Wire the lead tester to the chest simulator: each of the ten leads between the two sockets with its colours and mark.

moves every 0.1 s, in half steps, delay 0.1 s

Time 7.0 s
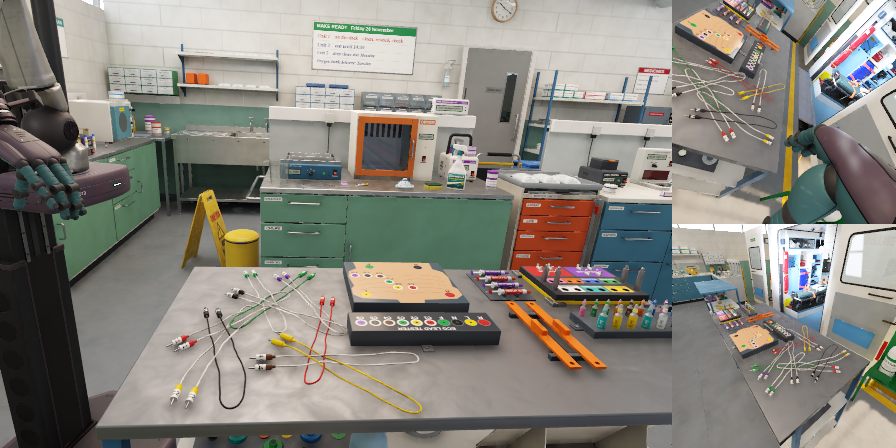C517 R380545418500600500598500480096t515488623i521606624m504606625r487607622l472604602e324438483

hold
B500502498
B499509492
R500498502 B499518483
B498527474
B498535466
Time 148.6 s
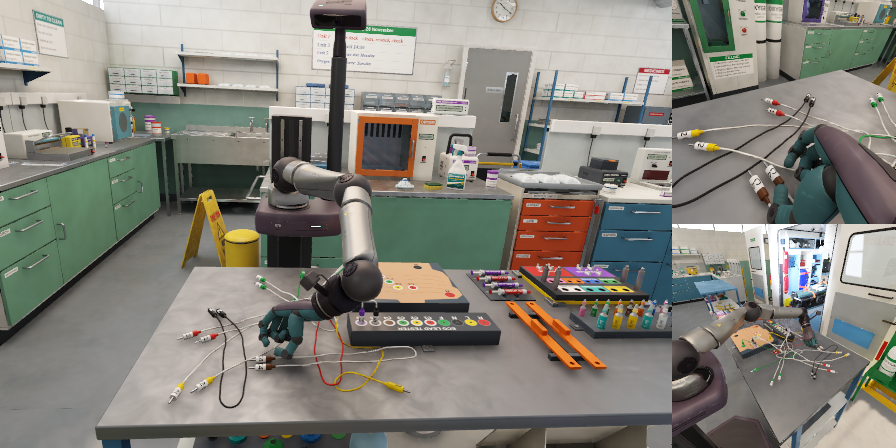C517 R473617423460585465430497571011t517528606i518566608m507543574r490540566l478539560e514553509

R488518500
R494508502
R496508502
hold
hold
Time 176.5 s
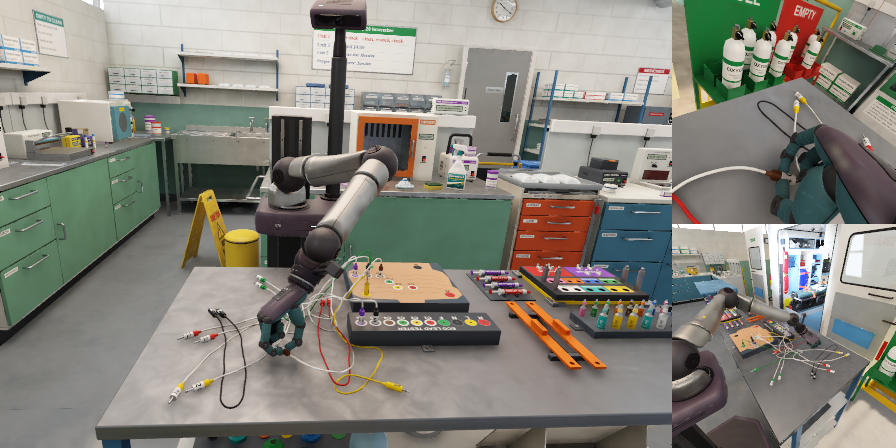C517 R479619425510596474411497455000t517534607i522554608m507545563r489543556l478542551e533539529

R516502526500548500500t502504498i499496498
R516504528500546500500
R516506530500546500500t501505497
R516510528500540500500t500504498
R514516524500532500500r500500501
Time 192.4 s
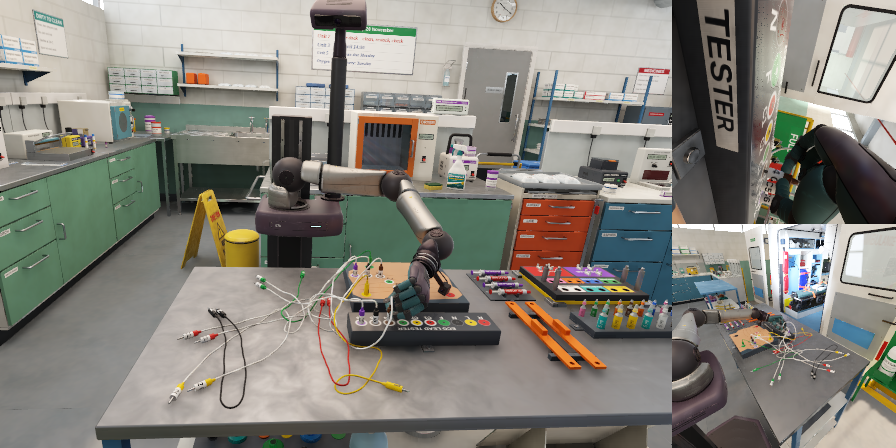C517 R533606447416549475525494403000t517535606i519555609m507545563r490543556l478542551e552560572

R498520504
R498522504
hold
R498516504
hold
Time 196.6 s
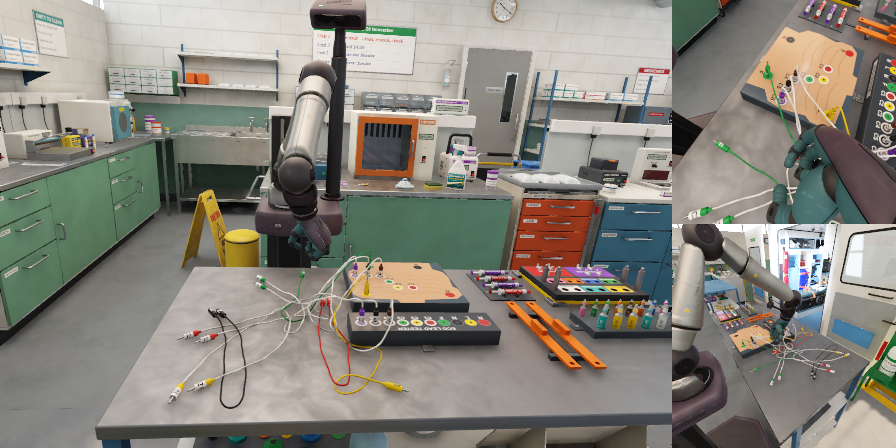C517 R482590491457585532590539517011t518528607i517566608m506544575r490540566l479540559e487485538

R417536563532444466500
R419550561534446466500
R423562559534450468500
R433570551528458474500e479560428
R449572541522468482500
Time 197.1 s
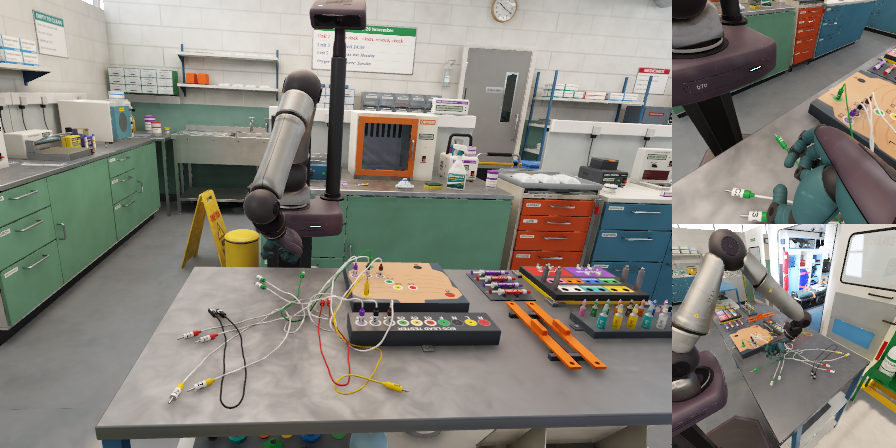C517 R464601504465586537581507559011t518528607i517566608m506544575r490540566l479540559e478491525

R466564526514480490500
R480552516508490496500
R490532508
hold
hold
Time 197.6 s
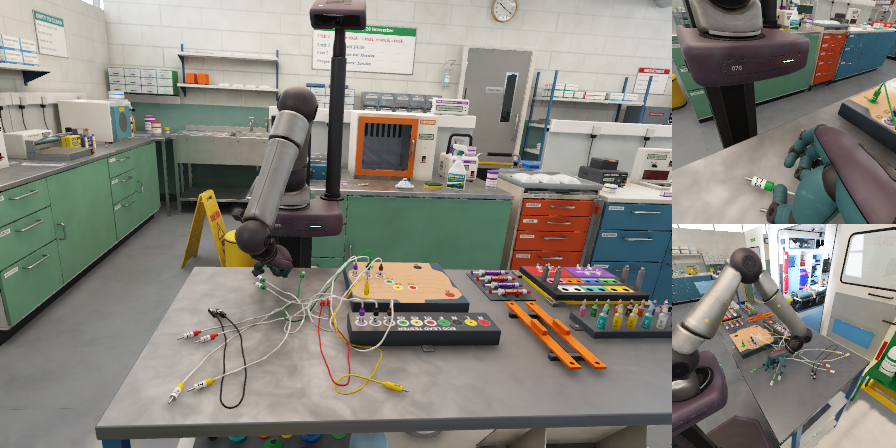C517 R458613508466585541573496568011t518528607i517566608m506544575r490540566l479540559e476501515

hold
R488514516500498500500
R480530532
R478542536500496498500
R484542526
R492532512498498500500
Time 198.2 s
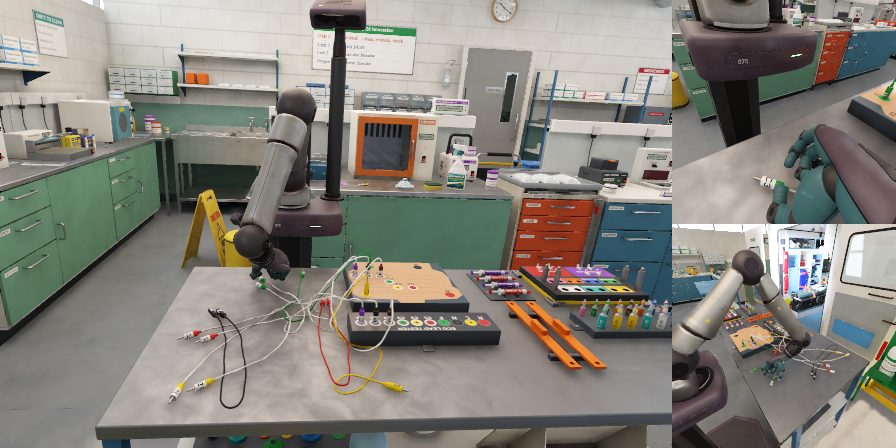C517 R456617512465585541572496569011t518528607i517566608m506544575r490540566l479540559e475503514

R498518504
R502510500
R502508500
hold
Rt498500500
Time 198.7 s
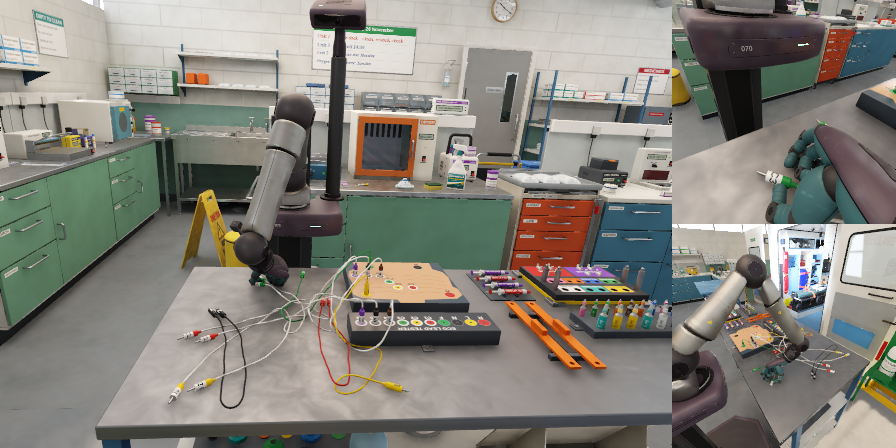C517 R455622513465585540572497570011t519528607i517566608m506544575r490540566l479540559e475505512

Rt496500500
R498504500
Rt495500500
Rt497505500i501495500
R496504498
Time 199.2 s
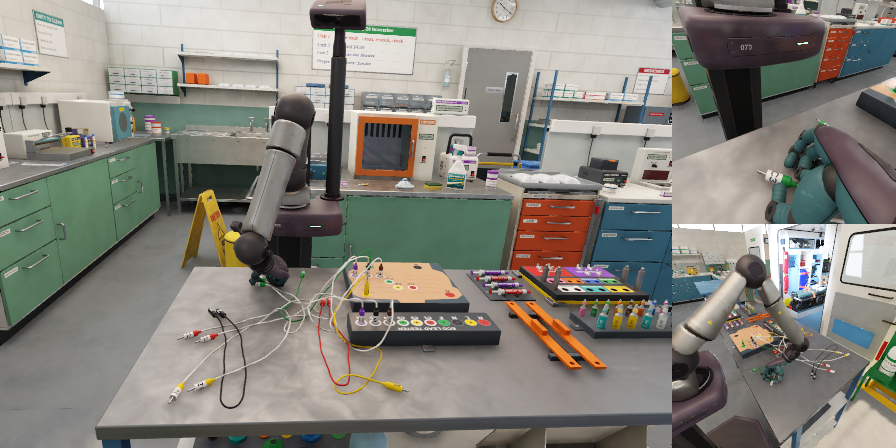C517 R455622513465585539572497570011t520529606i517566608m506544575r490540566l479540559e475505512

R494504496t498504500i501495500
R494504498i500495500
Rt497501500i500495500
Rt497501500i500495500
Rt497502500i500498500
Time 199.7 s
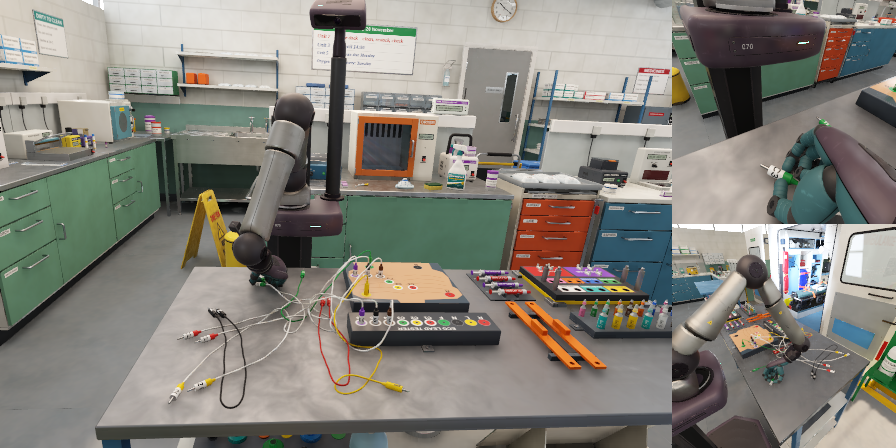C517 R454622513465585539572497570002t519534606i518558608m506544575r490540566l479540559e475506511

Rt499502499i501497499m500500499r500500499
Rt499506498i501493497m500500497r500500497l500500498
Rt500509496i502490495
R498502502t500510495i502489494m500500497r500500497l501500497
R498496502t500514493i502486492m500500497r500500497e506502500
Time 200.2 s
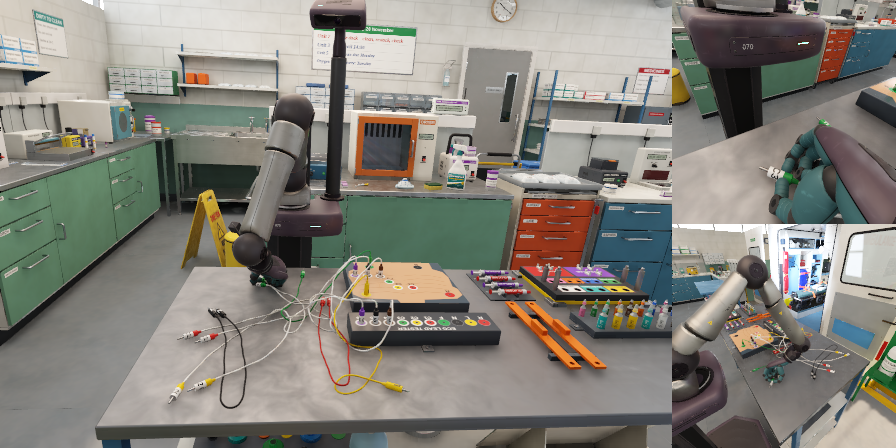C517 R454622513465585540572497570000t519535606i519556608m506544572r490540563l478540557e475506511

R498484502t500515492i502486491m500500497r500500497l501501498e508494506
R502462502i501485491m500500497r500500497l500500498e506478518
R506438500498506498500t501511495i500489494m500500497r500500497l500500498e500460532
R518412498490520492500t501506497i501493496m500500497l500500498e489432556
R532392496480536484500m500500497r500501497l500501498e477414582
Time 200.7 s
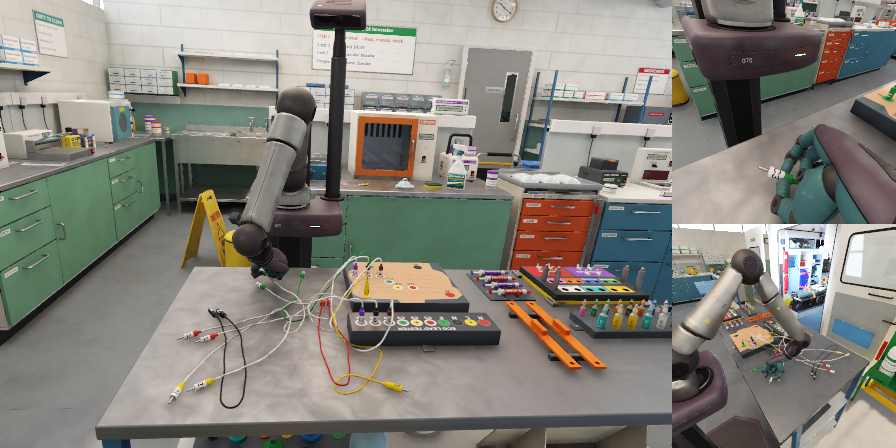C517 R455615512467586540573497568000t518535606i519556608m506544567r490540559l479540554e475502514

R548392495470550480500m500500497l500501498e473406600
R560406493464558480500t501507496l500501498
R570426491462562482500t501509496i501491495m500501498r499501499
R572442491460564487500t501511495i501490494l500501499
R574456493460564491500t501512494i502488493r499502499
